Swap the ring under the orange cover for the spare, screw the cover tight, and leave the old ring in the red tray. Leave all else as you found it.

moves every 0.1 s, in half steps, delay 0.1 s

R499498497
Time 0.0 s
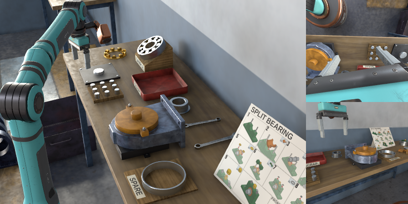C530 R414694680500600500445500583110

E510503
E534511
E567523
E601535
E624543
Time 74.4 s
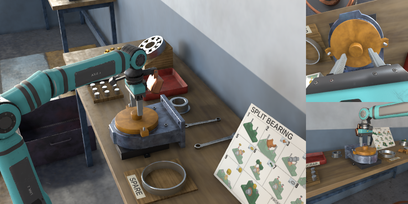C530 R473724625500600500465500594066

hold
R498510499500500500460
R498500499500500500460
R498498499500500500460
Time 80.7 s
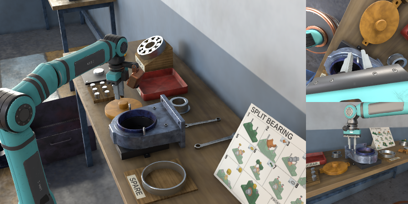C530 R454722651500600501547499588026

R500504345497602499500
R499508351497598500500
R499520377498582499500
R498534415498556499500
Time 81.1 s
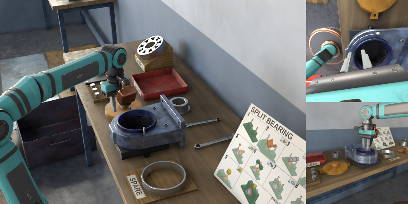C530 R454723626500600501587500549026

R498538454498530499500
R499528480
hold
R499502497
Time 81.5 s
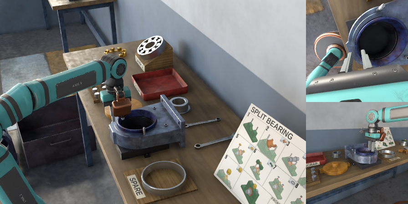C530 R454728618500600500595500532026

hold
hold
R498512499
R498526499
R498538499
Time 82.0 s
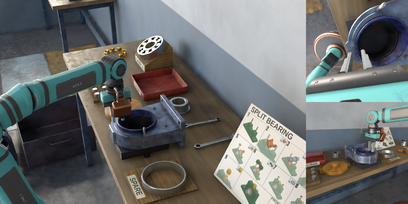C530 R454729618500600500595500532026

R498540499
R499528497
R499514497
hold
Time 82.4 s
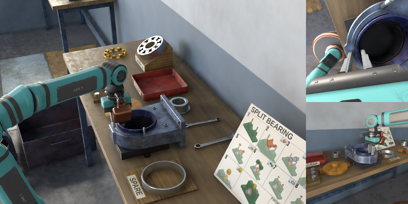C530 R454735618500600500595500532026

hold
R498498499500500500474
hold
hold
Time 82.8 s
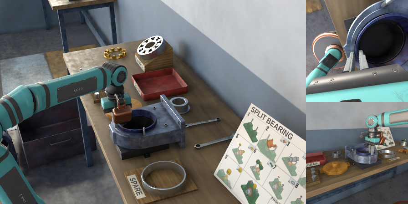C530 R454736618500600500595500532007

hold
R500496500
R500486500
R500472500
R500462500
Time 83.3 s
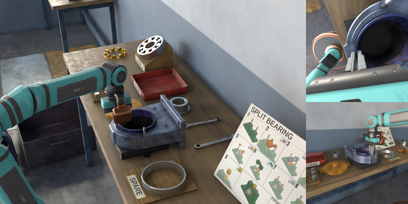C530 R454735618500600500595500532007

R497458497
R493460496
R487462494
R481468494
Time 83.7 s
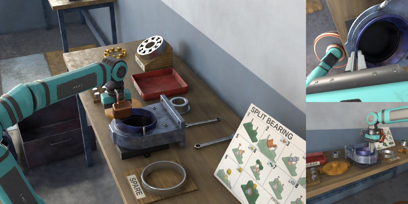C530 R454730618500600500595500532007

R479476493
R475482492
R474488489
R474496489502500494500
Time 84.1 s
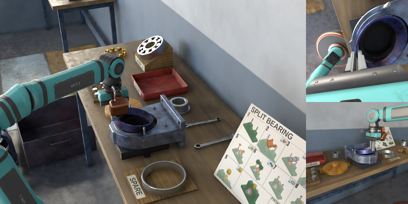C530 R451727617498600499595502533008

R475506492
R483518494
R491524497
R496520499
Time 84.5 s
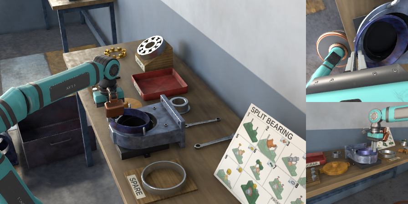C530 R447728616500600500595500532007

hold
R498506499500500500500
hold
hold
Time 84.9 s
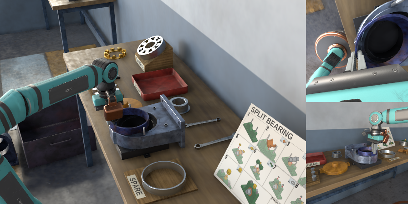C530 R447731616501600500595499532007

R498504499499500502517
hold
hold
R500500500
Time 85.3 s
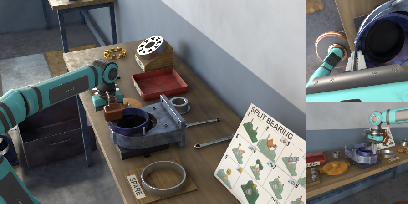C530 R447731616501600500595499532007

hold
hold
hold
hold
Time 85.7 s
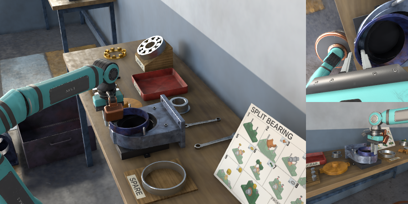C530 R447731616500600500595500532024

hold
R499504497
R499512497
R499520497
R498520499
R498514499
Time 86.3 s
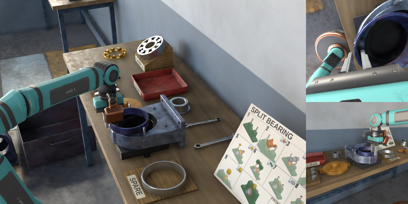C530 R447734616500600500595500532024

hold
hold
hold
R499498497500500500476
hold
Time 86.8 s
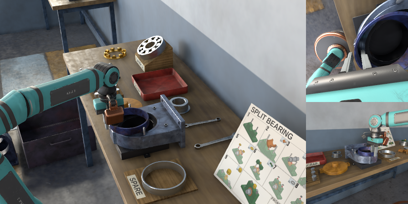C530 R447735616500600500595500532024

hold
hold
R498492499
R498480499
R498466499
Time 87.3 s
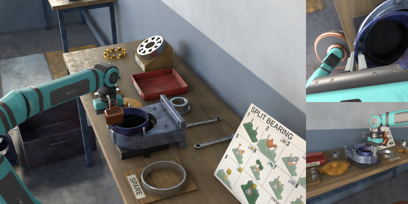C530 R447735616500600500595500532009

R498456499
R498442499
R498428499
R501420498
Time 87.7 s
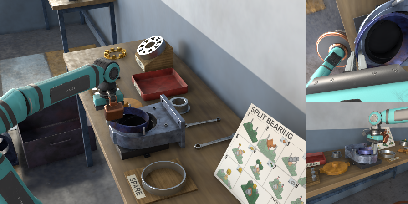C530 R447728616498600499595502532009

R499418497
R501436498
R500460500
R500480500
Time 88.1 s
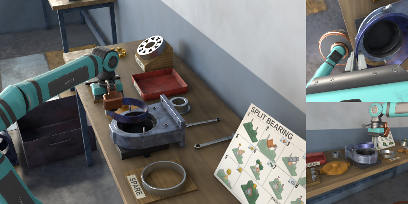C530 R447717615499600499595502532009

hold
hold
hold
R504492512502498494500
R511494529502494494500
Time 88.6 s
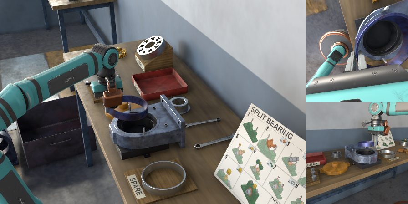C530 R447716616499600499595502532009

R521494556502490494500
R530494578501484496500
R536494603501480496500
R543494620501478496500
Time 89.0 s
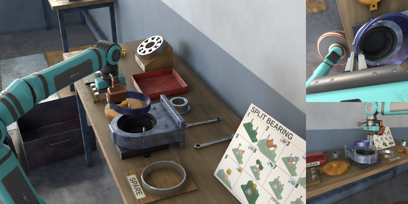C530 R450716625499600499592501538009

R547494632502476496500
R550494637504476497500
R550494638504474497500
R550494639505474496500
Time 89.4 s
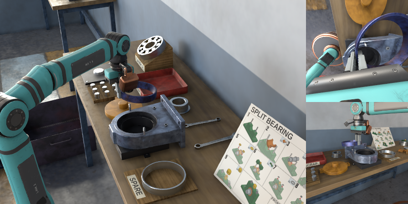C530 R459716649499600499585501552009

R551494639503474495500
R552494638502474497500
R550494638502474497500
R552494638502474497500
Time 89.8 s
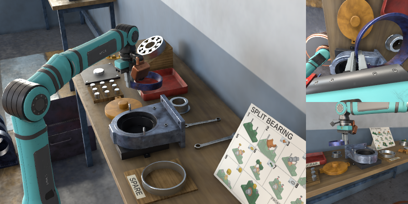C530 R466716669500600499577501563009

R552494636503476497500
R551492637503476497500
R552492638503474497500
R551494636503474497500
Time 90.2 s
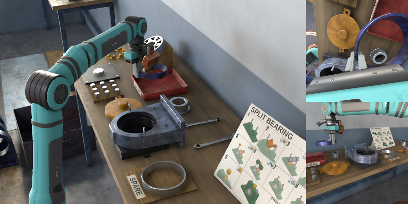C530 R475716691500600499567501574009

R552498635503474497500
R551506633503476497500
R545526621503478498500
R537548603505480497500
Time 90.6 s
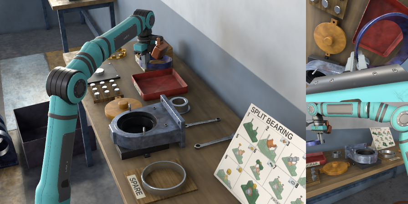C530 R483717714500600498556501583009

R528568573505486497500
R518576545505492497500
R509570520503496498500
R504554507
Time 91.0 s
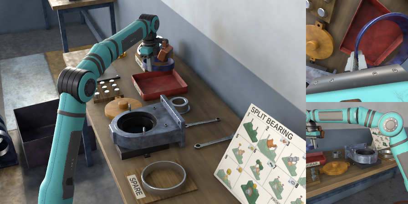C530 R487729726500600499549501587009

R502530499
R501510497
hold
hold
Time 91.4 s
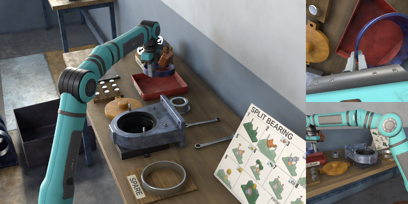C530 R488736727500600498548501588009

hold
R499492498506500499500
hold
R499496494
R497506486
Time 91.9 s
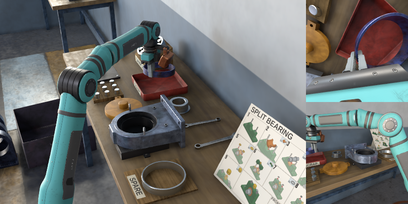C530 R488736726500600499548501588009

R494524481
R493544479
R494558485
R497562490
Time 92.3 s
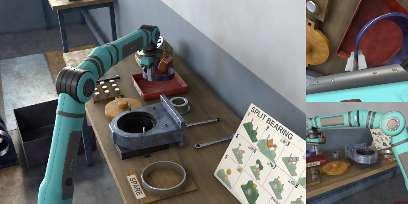C530 R487741724500600500548500588009

R498556496
R498546496
R499538498
R499532498
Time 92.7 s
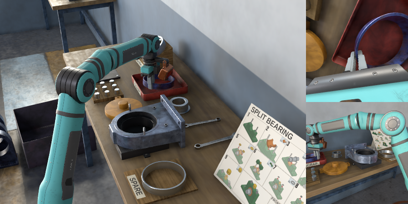C530 R487751723500600499548501588009

R501526497
R501524497
R501518497
hold
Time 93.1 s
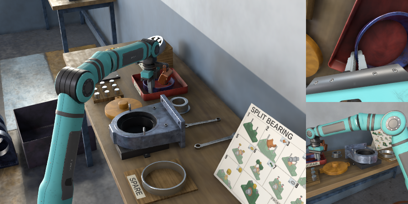C530 R487757723501600501548499588009

hold
R499500498
hold
hold
R499502498498500501513
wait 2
